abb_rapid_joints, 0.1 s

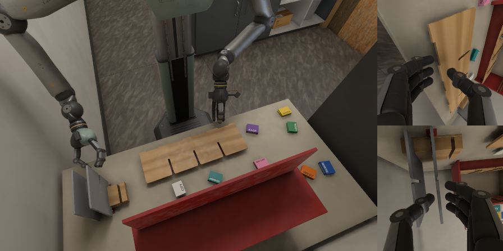R joints 37 82 -109 94 50 -4 -8, 486 -512 145, 92 10 -37, -9 99 4, 18, tips 0 -19 144, 23 17 146, 0 17 146, -23 17 146. L joints 2 35 -66 114 29 -50 -154, 411 55 59, 64 -24 -73, 69 -24 68, 23, tips 0 22 145, 23 -20 146, 0 -20 146, -23 -20 146. Torso joints 932. Base. Camera 873 -249 858, -51 16 -85, 34 94 -2
T_ROB_R: MoveAbsJ [37.3,81.8,-109.0,94.3,49.7,-4.1,-7.5], vmax, fine, tool0;
T_ROB_R: g_MoveTo 18.4;
T_ROB_R: Set_thumb [0.0,-19.2,144.4];
T_ROB_R: Set_index [23.0,17.4,146.1];
T_ROB_R: Set_middle [0.0,16.9,146.3];
T_ROB_R: Set_ring [-23.0,17.4,146.2];
T_ROB_L: MoveAbsJ [1.5,35.4,-66.0,114.3,28.8,-50.3,-153.6], vmax, fine, tool0;
T_ROB_L: g_MoveTo 23.5;
T_ROB_L: Set_thumb [0.0,21.5,145.0];
T_ROB_L: Set_index [23.0,-19.7,146.1];
T_ROB_L: Set_middle [0.0,-19.7,146.1];
T_ROB_L: Set_ring [-23.0,-19.7,146.1];
Set_torso [931.7];
Set_base [0.0,0.0,0.0];

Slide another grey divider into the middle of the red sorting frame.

T_ROB_R: MoveAbsJ [43.8,80.5,-114.1,92.9,48.3,-4.9,-6.1], vmax, fine, tool0;
T_ROB_R: g_MoveTo 11.4;
T_ROB_R: Set_thumb [0.0,-15.2,144.4];
T_ROB_R: Set_index [23.0,13.4,146.1];
T_ROB_R: Set_middle [0.0,12.9,146.3];
T_ROB_R: Set_ring [-23.0,13.4,146.2];
T_ROB_L: MoveAbsJ [1.5,35.4,-66.0,114.4,28.8,-50.4,-153.6], vmax, fine, tool0;
T_ROB_L: g_MoveTo 23.7;
T_ROB_L: Set_thumb [0.0,21.3,145.2];
T_ROB_L: Set_index [23.0,-20.0,146.2];
T_ROB_L: Set_middle [0.0,-20.0,146.2];
T_ROB_L: Set_ring [-23.0,-20.0,146.2];
